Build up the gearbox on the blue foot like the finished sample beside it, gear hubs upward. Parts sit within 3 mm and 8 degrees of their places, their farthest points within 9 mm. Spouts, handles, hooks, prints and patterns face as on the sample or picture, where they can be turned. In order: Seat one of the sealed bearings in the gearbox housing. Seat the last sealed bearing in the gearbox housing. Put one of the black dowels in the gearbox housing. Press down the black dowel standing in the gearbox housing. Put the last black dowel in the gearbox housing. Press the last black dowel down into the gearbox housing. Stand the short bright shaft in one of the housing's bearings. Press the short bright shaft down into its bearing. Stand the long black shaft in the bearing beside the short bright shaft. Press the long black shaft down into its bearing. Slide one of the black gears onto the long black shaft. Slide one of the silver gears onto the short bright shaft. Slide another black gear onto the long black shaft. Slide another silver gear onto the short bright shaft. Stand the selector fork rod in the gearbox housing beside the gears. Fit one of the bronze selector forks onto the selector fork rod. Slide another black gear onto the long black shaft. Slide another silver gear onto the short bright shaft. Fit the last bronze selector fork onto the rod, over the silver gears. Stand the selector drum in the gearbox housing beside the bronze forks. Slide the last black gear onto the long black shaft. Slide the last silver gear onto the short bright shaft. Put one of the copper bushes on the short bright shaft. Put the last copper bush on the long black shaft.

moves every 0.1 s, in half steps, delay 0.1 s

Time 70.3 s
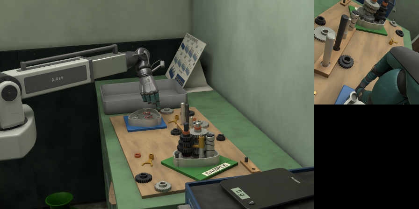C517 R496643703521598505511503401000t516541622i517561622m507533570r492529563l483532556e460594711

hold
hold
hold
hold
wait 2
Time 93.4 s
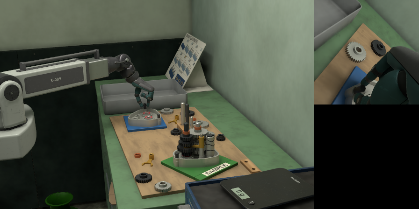C517 R481649734495600497598505521002t516530622i517562622m507533572r492529566l483530558e441597708

Rt499502500m500503508r499502506l499502509
Rm500502507r499502505
Rm499501506r499501504l500502506
Rr500501503l500501502
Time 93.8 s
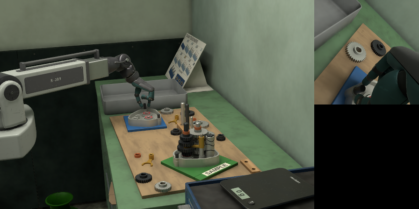C517 R481649734495600497598505521004t515530622i516564622m507536583r492530575l482531567e441597708

Rm500500502l501501502
R502490498
R502470498
R494468506l500500501
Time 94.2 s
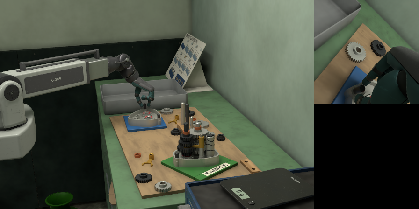C517 R481648734495600497598505521004t515531622i516564622m506536586r492531578l482532570e441596708

R481482517502500500500
R472500526502500498500
R466514531502500498500
R472530526502500498500
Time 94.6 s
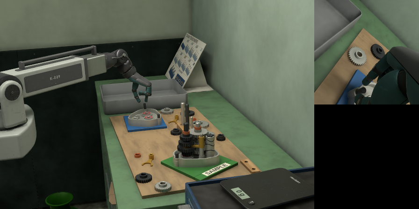C517 R477644737496600498598504521004t515531622i516564622m507536586r492532578l482532570e437593710

R489544511
R500546500
R502538498
R502528498
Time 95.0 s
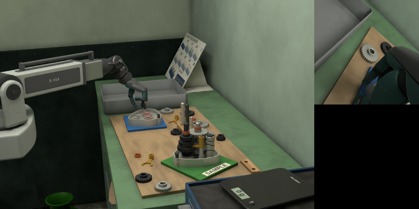C517 R473652741497600499598503521004t515531622i516564622m507536586r492532578l482532570e434600713

R504520496
R504520496
R502522498
R500526498r499500499
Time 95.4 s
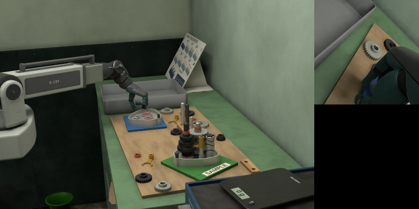C517 R474656741498600499598502521004t515531622i516564622m507536586r492531578l482532570e434604713

R500534498502500504500
R504502500500500500500t500498500i500502500
hold
hold
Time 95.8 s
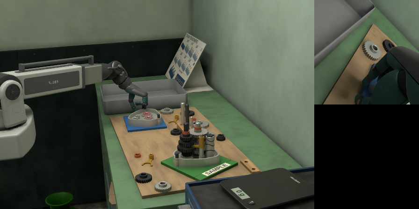C517 R474657741501600497598500521004t515531622i515564622m507536586r491532578l482532570e433604713

hold
hold
R500494498502500506500r501499499
R498484498505500508500
